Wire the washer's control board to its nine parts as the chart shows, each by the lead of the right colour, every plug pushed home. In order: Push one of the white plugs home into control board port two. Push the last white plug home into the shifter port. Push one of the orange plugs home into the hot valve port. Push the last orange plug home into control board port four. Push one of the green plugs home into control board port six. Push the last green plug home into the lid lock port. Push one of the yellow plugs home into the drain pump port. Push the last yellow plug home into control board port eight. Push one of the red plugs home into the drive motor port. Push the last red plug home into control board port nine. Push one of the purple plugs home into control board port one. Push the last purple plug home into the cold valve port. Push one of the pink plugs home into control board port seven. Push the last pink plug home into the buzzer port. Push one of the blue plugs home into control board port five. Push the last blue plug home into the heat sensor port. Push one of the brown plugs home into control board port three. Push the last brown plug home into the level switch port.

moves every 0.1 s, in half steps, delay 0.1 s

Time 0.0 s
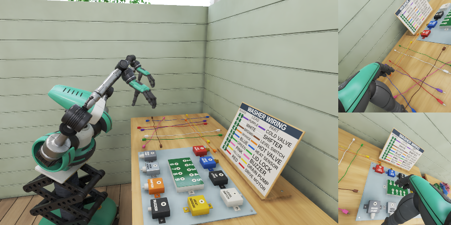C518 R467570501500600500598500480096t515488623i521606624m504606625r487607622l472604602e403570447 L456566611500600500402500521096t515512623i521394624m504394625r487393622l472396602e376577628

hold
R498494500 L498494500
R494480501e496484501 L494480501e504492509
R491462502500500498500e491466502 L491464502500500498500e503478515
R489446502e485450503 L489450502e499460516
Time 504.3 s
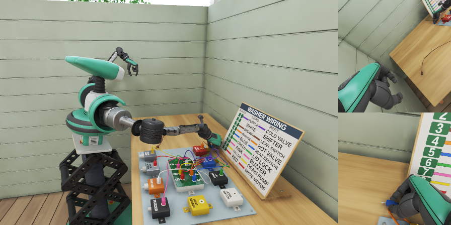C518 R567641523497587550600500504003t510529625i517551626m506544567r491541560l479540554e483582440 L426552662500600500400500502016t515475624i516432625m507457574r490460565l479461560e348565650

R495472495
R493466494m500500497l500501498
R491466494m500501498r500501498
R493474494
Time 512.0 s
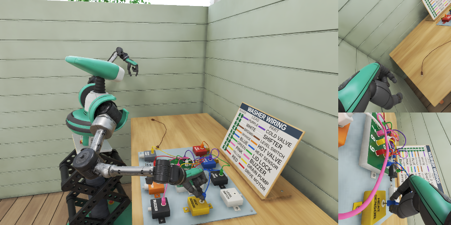C518 R532629404557581489540484590004t509529626i517551625m506545563r490543556l478541551e422608418 L426552662500600500400500502016t515475624i516432625m507457574r490460565l479461560e348565650

R492502498505500497500
R492500498
R492500498504500499500
R494500499504500499500
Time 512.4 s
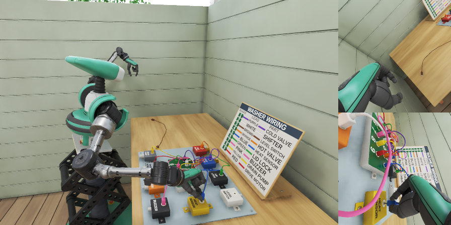C518 R531629404559580491540481590004t510529626i517551625m506545563r490543556l478541551e421609418 L426552662500600500400500502016t515475624i516432625m507457574r490460565l479461560e348565650

R496500499
hold
R498500500
hold
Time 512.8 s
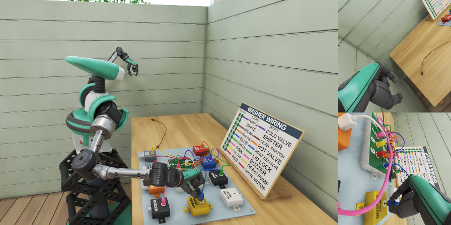C518 R530629404559580492540480590004t510529626i517551625m506545563r490543556l478541551e421609419 L426552662500600500400500502016t515475624i516432625m507457574r490460565l479461560e348565650

hold
R500502500502500500500t508523493i503485494
R502502500t506525493i503481492
R502502500504500499500t506526493
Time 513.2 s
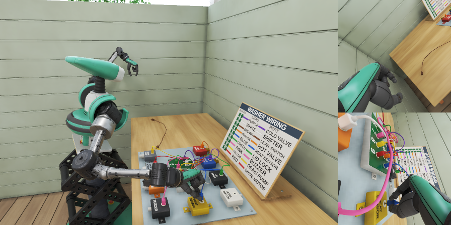C518 R530629404559580492539479590001t509531625i524549625m506545563r490543556l478541551e421609419 L426552662500600500400500502016t515475624i516432625m507457574r490460565l479461560e348565650

R502502498505500497500
R500504498505500497500t506514495m500500499l500501500
R500506498505500497500t507514495
R498506498505500497500
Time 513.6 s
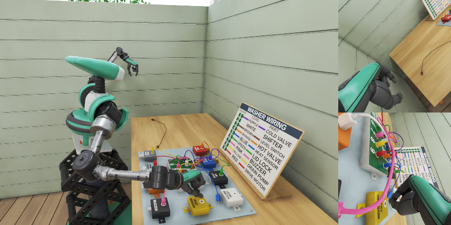C518 R531630404561579495539476589000t509542623i519543623m507545563r490543556l478542551e422610419 L426552662500600500400500502016t515475624i516432625m507457574r490460565l479461560e348565650

R498506498504500499500t507507498i500498499m500500501r500500501l501499501
R500506500m500500502r500500502
R500504500502500500500m500500503r500499502l501499502
R500502500t507509497i501493497m500500501r499500500l500501500
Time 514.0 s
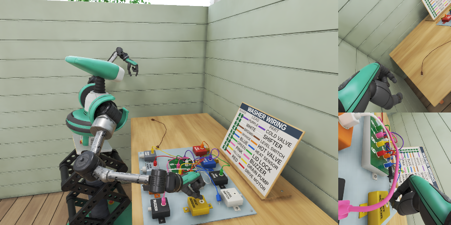C518 R531631404561579497539474588000t509542623i518546624m506545564r490542557l479541552e422611420 L426552662500600500400500502016t515475624i516432625m507457574r490460565l479461560e348565650

Rt506502500i500501500m500500499r499501499l500501499
Rt505501500m500499500r499500500l500500499
Rm500500502r500499502l501499501
Rm500500503l501499502
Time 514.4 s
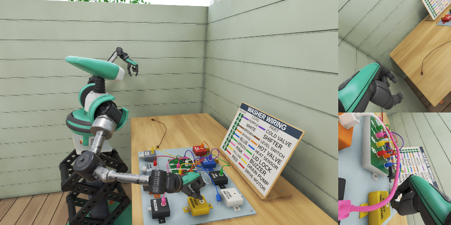C518 R531632404561579497539473588000t510541623i518548624m507544565r489542557l478541552e422611420 L426552662500600500400500502016t515475624i516432625m507457574r490460565l479461560e348565650

R500496500t504500500i500502501m500500503l501499502
R502492500497504504500t504495500i500508502m500499504r500500502l501499504
R504484503494510507500t504490501i499515502m500500506r501497504l500499503
R503476505496516511500t503489500i499516501m500500506r500499506l500499503
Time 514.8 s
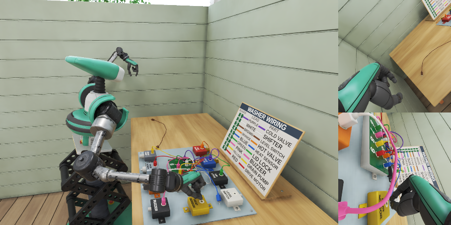C518 R531630404559580494542476587000t513537623i518554626m507543570r490541561l479540556e421610419 L426552662500600500400500502016t515475624i516432625m507457574r490460565l479461560e348565650

R508472510497520514500t501493501i498510500
R517474518501524516500r500501503l500500502
R525482526502528519500r500500502l500500502e508474489
R532492531504530519500t501500500i499500500
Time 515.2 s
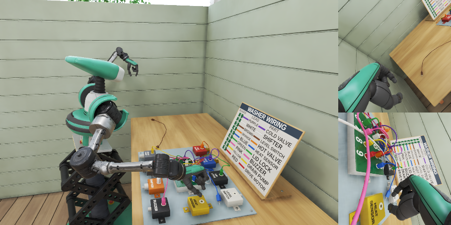C518 R533626406547587485558482579010t514529624i516564626m507544574r490540566l478539558e421604417 L426552662500600500400500502016t515475624i516432625m507457574r490460565l479461560e348565650

R537498538505530517500
R539500541507530518500l501500501
R539500541509530518500t500501500i499500500
R539500539509530518500
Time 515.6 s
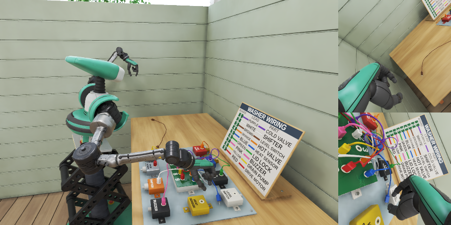C518 R540626414532593480576488564009t515530624i516564626m507544574r490540566l479539559e427597414 L426552662500600500400500502016t515475624i516432625m507457574r490460565l479461560e348565650

R538502534509530516500
R535508530511528517500
R530516521511526517500
R526520513509522514500
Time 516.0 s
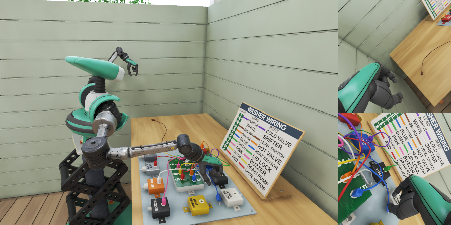C518 R547628420516597482588494548009t515531624i515564626m507544574r490540566l479539559e436591414 L426552662500600500400500502016t515475624i516432625m507457574r490460565l479461560e348565650

R519520508506518511500
R513516505502512509500
R508510502501506506500
R502504500
